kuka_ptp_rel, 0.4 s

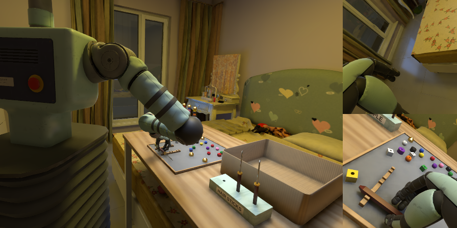R joints -1 53 -34 123 29 -96 136, 348 -321 810, 17 14 -98, 63 -78 0, 18, tips 12 24 105, 18 54 106, 3 55 105. L joints 27 49 18 116 100 -135 65, 447 399 1103, 0 0 -100, -100 0 0, 81, tips 13 10 103, 18 -89 104, 3 -90 105. Torso joints 306. Base. Camera -513 -500 1209, 96 15 -23, 17 -98 5

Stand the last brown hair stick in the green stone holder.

R: PTP_REL {A1 -0.06, A2 -0.09, A3 -0.22, A4 -0.45, A5 -0.49, A6 0.57, A7 -0.08}
R: GRIP(0.0)
R: SET_thumb({thumb_x 0.1, thumb_y 3.8, thumb_z 0.0})
R: SET_index({index_x 0.0, index_y -7.6, index_z 0.2})
R: SET_middle({middle_x 0.0, middle_y -6.4, middle_z 0.1})
